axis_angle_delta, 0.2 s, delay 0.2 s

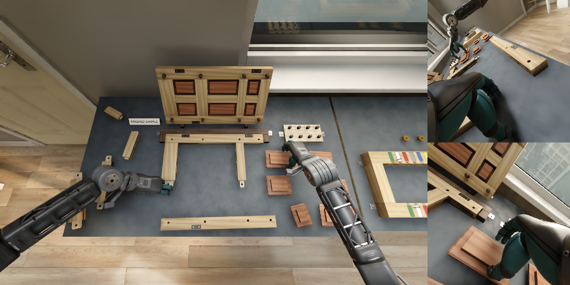R 436 -311 41, 0 0 -100, 100 -3 0, 56, tips 15 11 124, 24 82 125, 6 83 125, -10 40 66. L 301 228 17, 0 0 -100, 3 100 0, 65, tips 15 -6 124, 24 -87 125, 5 -86 126, -10 -40 66. Base. Head 0 69. Camera 215 0 785, 36 0 -93, 0 -100 0

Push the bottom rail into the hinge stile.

right position: 0.2 0.0 0.1; rotation: -0.07 -1.00 0.06 0.1; gripper: 5.6; thumb: 0.0 0.0 0.0; index: 0.0 0.0 0.0; middle: 0.0 0.0 0.0; ring: 0.0 0.0 0.1
left position: 0.5 0.1 0.1; rotation: 0.20 -0.15 0.97 1.4; gripper: 6.3; thumb: 0.0 -0.1 0.0; index: 0.0 -0.1 0.0; middle: -0.4 0.4 -0.1; ring: 0.0 0.0 -0.1
base: 0.0 0.0 0.0
head: 0.1 0.0
